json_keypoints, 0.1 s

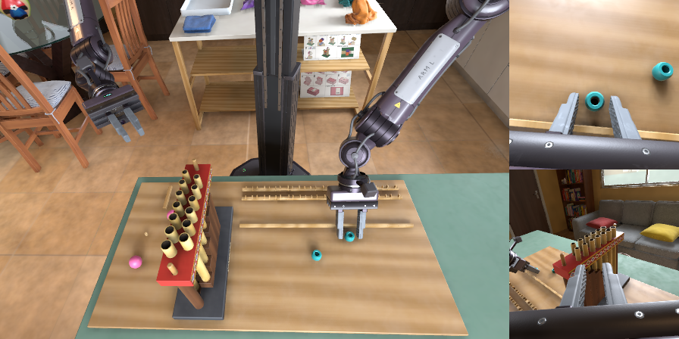R 528 -114 288, 50 85 -17, 86 -50 0, 20. L 454 384 26, 54 21 -82, 36 -93 0, 38. Base. Camera 831 310 662, -59 -28 -76, -37 93 -5
{"right": {"points": [468.7, -216.4, 308.1, 510.8, -104.1, 287.7, 545.7, -124.4, 287.7]}, "left": {"points": [389.6, 358.9, 124.0, 464.6, 356.6, 26.0, 443.6, 411.0, 26.0]}, "base": [0.0, 0.0, 0.000]}

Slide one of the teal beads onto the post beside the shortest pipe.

{"right": {"points": [468.9, -216.3, 308.0, 511.0, -103.9, 287.6, 545.9, -124.3, 287.6]}, "left": {"points": [390.5, 359.1, 123.5, 464.5, 359.6, 25.4, 445.7, 408.4, 25.4]}, "base": [-0.1, -0.1, 0.000]}
